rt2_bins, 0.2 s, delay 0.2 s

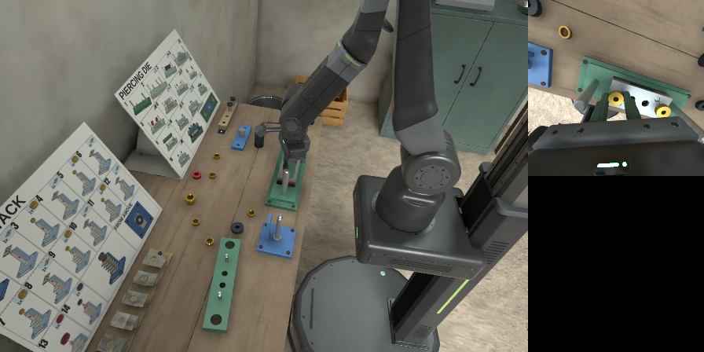R 373 -86 72, 0 0 -100, 33 -94 0, 27. Base. Camera 381 665 775, 6 -71 -70, -99 -14 6

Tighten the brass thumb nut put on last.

0 128 128 128 129 129 176 159 128 128 128
